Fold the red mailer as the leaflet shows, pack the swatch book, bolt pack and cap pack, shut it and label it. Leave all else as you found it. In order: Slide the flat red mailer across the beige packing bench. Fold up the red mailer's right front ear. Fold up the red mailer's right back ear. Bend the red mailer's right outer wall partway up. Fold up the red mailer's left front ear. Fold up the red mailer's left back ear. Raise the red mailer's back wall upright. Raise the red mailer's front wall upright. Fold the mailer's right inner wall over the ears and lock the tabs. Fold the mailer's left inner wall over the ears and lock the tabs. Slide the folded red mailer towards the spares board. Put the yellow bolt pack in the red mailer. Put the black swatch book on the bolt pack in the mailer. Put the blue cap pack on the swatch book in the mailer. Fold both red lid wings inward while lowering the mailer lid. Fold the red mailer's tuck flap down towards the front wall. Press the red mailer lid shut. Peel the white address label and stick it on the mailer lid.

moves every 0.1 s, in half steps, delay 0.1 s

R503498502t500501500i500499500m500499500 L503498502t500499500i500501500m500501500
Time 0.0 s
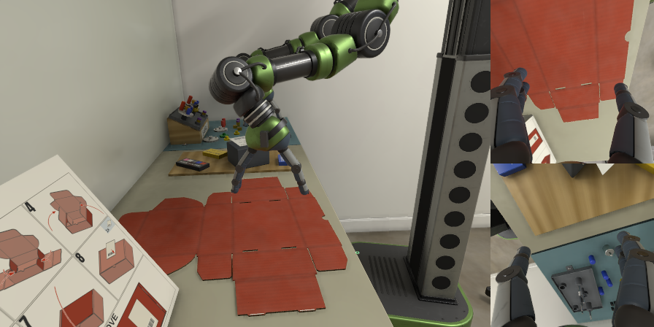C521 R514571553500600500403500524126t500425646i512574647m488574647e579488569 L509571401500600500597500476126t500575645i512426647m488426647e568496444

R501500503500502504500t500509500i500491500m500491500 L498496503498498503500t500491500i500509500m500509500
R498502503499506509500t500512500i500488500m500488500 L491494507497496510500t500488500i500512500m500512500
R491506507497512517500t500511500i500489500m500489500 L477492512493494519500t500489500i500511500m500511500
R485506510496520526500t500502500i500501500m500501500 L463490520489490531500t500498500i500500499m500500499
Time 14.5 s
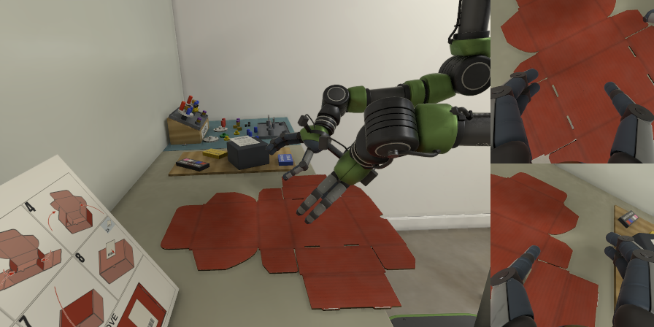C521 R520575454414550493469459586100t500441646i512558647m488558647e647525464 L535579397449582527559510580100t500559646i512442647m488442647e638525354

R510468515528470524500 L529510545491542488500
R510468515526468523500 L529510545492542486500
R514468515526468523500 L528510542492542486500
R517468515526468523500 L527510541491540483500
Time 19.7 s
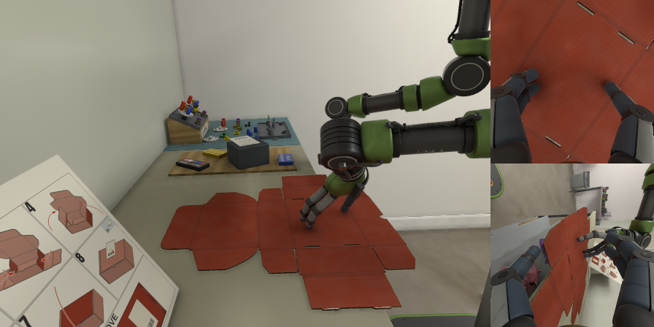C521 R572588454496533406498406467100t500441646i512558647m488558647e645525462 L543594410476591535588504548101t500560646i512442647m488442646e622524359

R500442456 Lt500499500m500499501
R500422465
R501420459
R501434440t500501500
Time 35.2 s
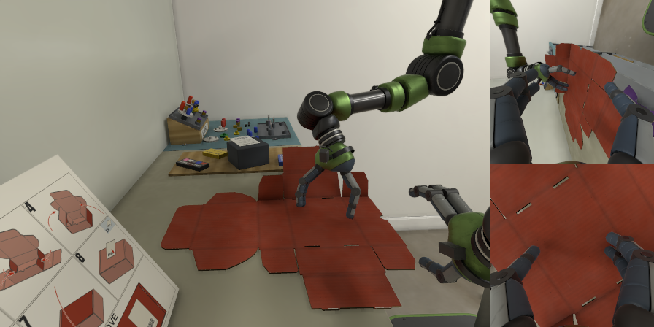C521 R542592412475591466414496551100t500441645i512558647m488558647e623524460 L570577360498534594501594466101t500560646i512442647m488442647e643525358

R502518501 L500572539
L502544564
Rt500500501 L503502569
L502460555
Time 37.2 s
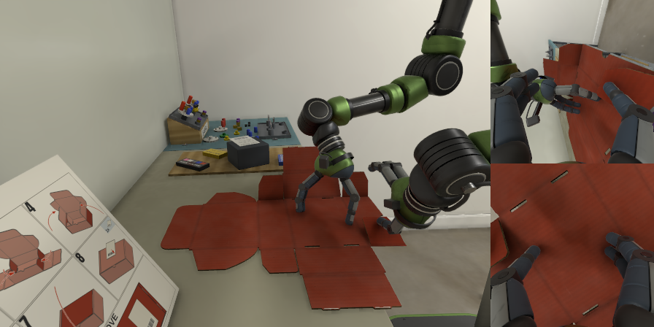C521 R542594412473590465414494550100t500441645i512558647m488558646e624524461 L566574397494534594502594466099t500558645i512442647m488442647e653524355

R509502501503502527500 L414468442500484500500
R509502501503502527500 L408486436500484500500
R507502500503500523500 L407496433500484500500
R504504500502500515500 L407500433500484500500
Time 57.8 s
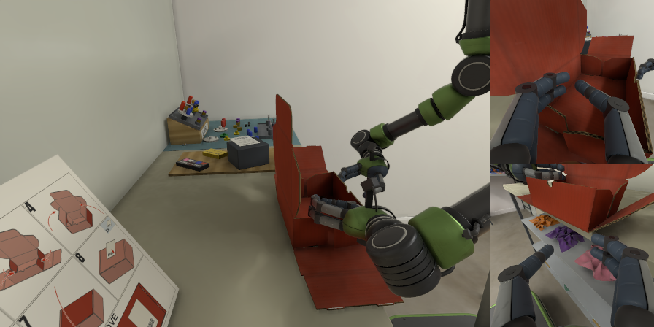C521 R570596451430526433429485569056t500463645i512536647m488536647e648525458 L536579394447508585584518551011t500513645i512487646m488483646e621524351

R457450607533512531500 Lt500502500i500498500
R466438589534508532500
R473428573534506532500 L503508502
R478430557532506528500
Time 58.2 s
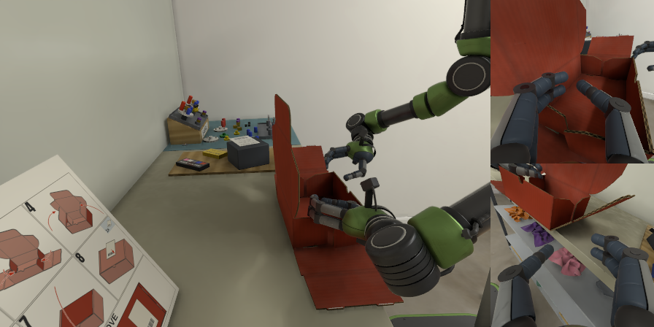C521 R563587468422525442438460567056t500463645i512536647m488536647e648525457 L536579394447508585584518551014t500515645i512485646m488483646e621524351

R484440542525504524500 Lt500499500i500501500
R490460529518504517500
R494478515510502511500
hold
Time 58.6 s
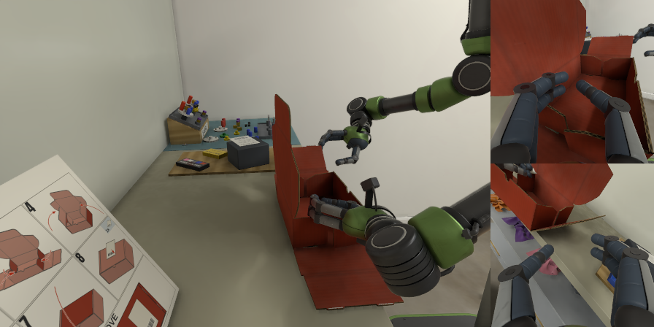C521 R561578474418522447445445562056t500463645i512536647m488536647e650524454 L536579394447508585584518551013t500514645i512486646m488483646e621524351

R500498500 Lt500501500
Li500499500
hold
Lt500501501
hold
Lt500501500
R503500499
hold
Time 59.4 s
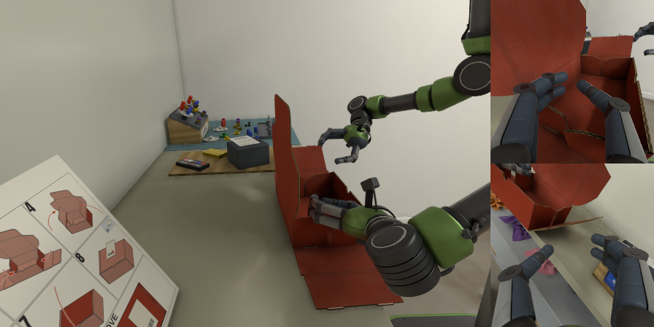C521 R561578474418522447445444562056t500463645i512536647m488536647e650524454 L536579394447508585584518551014t500515645i512485646m488483646e621524351

hold
R500500500 Lt500499500i500501500
hold
Lm500502500
R496500500500498500500 Lm500501500
R473492495498490499500
R444484492498482499500 Lt500501500i500499500
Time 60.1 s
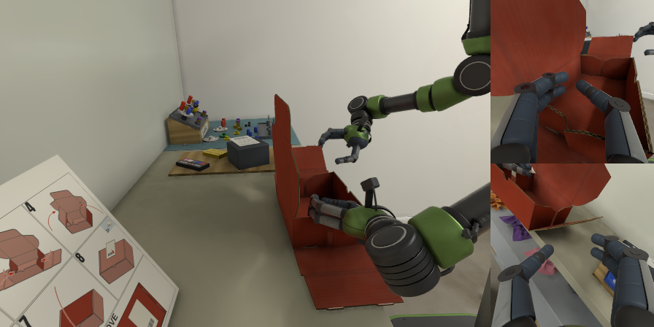C521 R561578474418522447445444562056t500463645i512536647m488536647e649524455 L536579394447508585584518551013t500514645i512486646m488483647e621524351

R419482492498482499500 Lm500500499
R405486492498486499500
R403490491
R408488487499496497500 Li500501500m500501500
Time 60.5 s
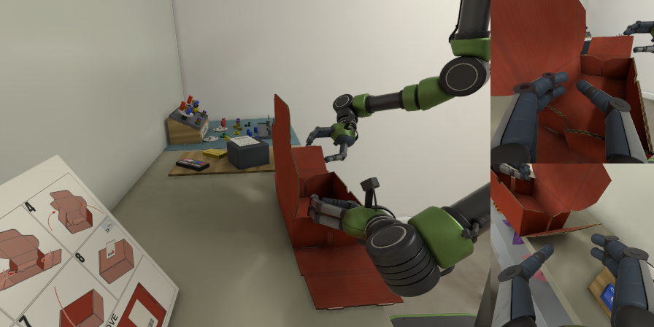C521 R548576472424522439439445557056t500463645i512536647m488536647e640525465 L536579394447508585584518551014t500515645i512485646m488482646e621524351

R429472472499498495500 Lt500498499i500502499m500503499
R454454452498498487500 Lt500496499i500503499m500504499
R474446434498500480500 Lt500497499
R485448424496504472500
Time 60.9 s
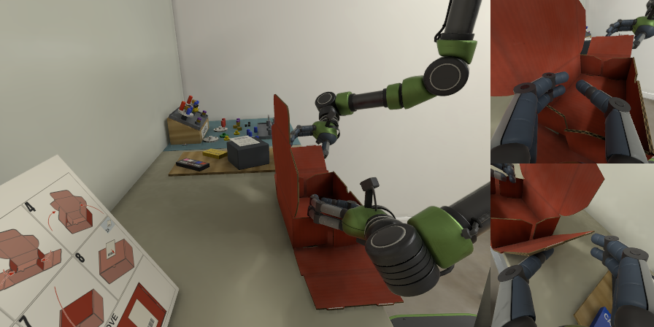C521 R537572469425524438436448556056t500463645i512536647m488536647e636525467 L536579394447508585584518551012t500513644i512487645m488483646e621524351

R490458415497510466500 Lm500502500
R493468414496516463500 Lt500502501i500499501m500501501
R497478419496522463500 Li500498501m500500501
R501490428498526464500 Lt500503501
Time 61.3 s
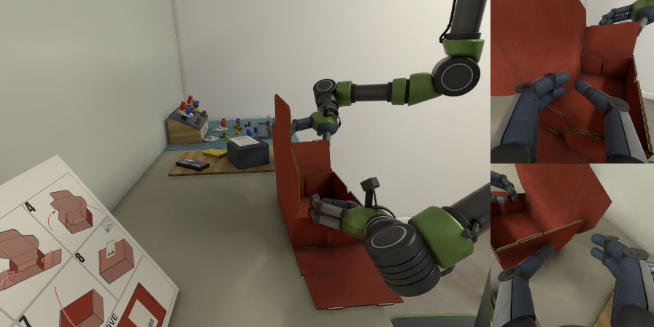C521 R535564454428538442430463561056t500463645i512536647m488536647e642525464 L536579394447508585584518551010t500513644i512487646m488483646e621524351

R504498442499532467500
R508504451499534469500 Li500499500m500500499
R510510459498536471500 Lt500502500
R510516464498538471500t500503501i500495500m500496500
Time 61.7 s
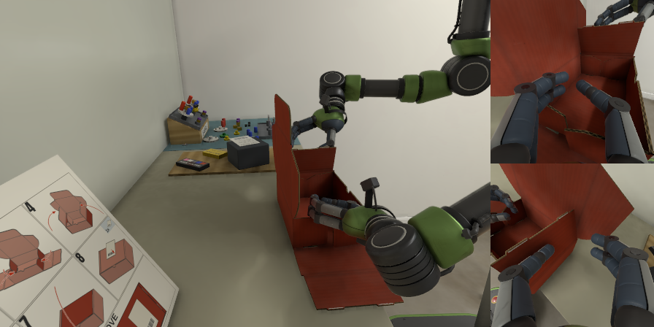C521 R535564444428552455437476574054t500465645i512536647m488536647e649525463 L536579394447508585584518551013t500515645i512486646m488482646e621524351

R511524465497538473500t500504501m500495500 Lt500501500
R513530466496540475500t500504501i500494500m500495500 Lt500498500i500501500m500503500
R518536469495540476500t500504500i500494499m500495500 Lt500495498i500503499m500505499
R518542473495542476500t500505500i500494499m500495500 Lt500495498i500504499
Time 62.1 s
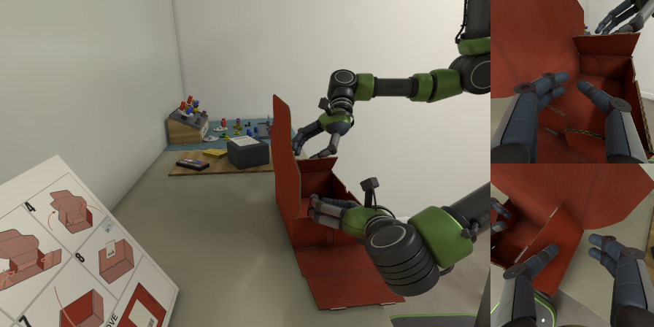C521 R537568439428563470452486587042t500472645i512531647m488531647e654524464 L536579395447508585584518551013t500515645i512486646m488483646e621524351

R518550481497542477500t500504500i500494500m500495500 Lt500498499i500502499m500503499
R517556487497542477500t500504501i500495500m500495500 Lt500501501i500499500m500501500
R516566500496540479500t500504501i500495500m500495500 Lt500503501
R514570511498538480500t500504500i500495500m500495500 Lt500503501i500498501m500499500
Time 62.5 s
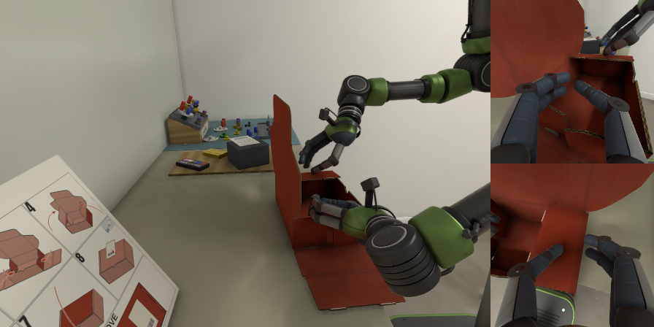C521 R539576436432572486473493596030t500478645i512525647m488526647e658524466 L536579394447508585584518551009t500512644i512488645m488484646e621524351

R513568522499532486500t500505500i500495500m500499500 Li500498501
R510556522500522493500t500505500i500500501 Lt500502501
R506538517499514497500t500505498i500495499m500496499 Lm500501500
R504522509498510499500t500505498 Lt500499500m500502500
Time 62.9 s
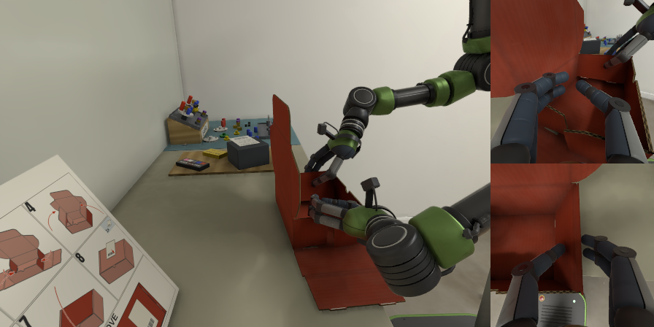C521 R541585438436576496489496599024t500482646i512521647m488524647e659523467 L536579394447508585584518551013t500514644i512486646m488482646e621524351

R502510504497508501500t500507497i500494498m500493498 Lt500499500
R503506502496506500500m500494499
R503504502496506500500t500507498i500496499 Lt500501500m500501500
R502504501496504500500t500507498i500497499m500496499
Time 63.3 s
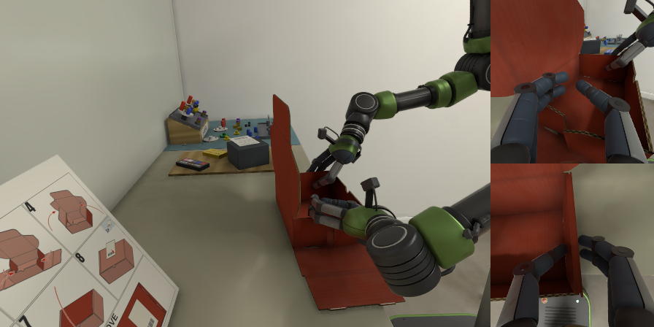C521 R542587439435576497494499600014t500486644i512516645m488517645e660523467 L536579394447508585584518551013t500514645i512486646m488483646e621524351

Rt500507498i500496499m500496499 Li500499500
R502502501498502499500t500507498i500495499m500495499 Lt500501500
Rt500507498i500494499m500494499 Lm500501500
R502502501498500499500t500507497i500493498m500494498
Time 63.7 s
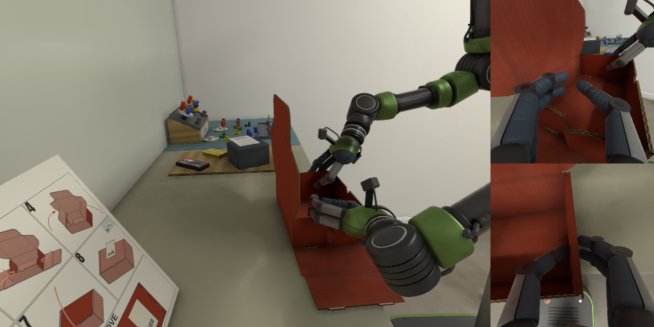C521 R542587439435576497496500600009t500489643i512515645m488515645e660523467 L536579394447508585584518551014t500515645i512485646m488482646e621524351

R500504500487500499500t500509497i500493498m500493498 Lt500499500i500501500
R499504502473500498500i500492497m500492497
R500504504463500499500t500509496i500492497m500491497
R500506504459500499500t500510496i500491497m500490497
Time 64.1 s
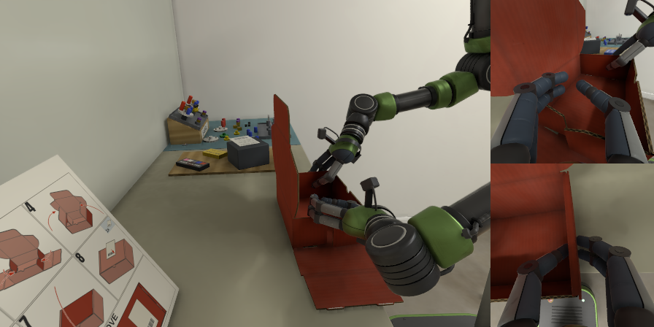C521 R542588439436576491497509600005t500491643i512513645m488514645e660523465 L536579395447508585584518551013t500514645i512486646m488482647e621524351

R500508504457500498500t500511495 Lt500501500
R501508503457500498500t500512494m500489496 Li500499500
R499510502457500498500t500513493m500488496 Lt500502500
R499512502462500498500t500515493m500487496 Lm500501500
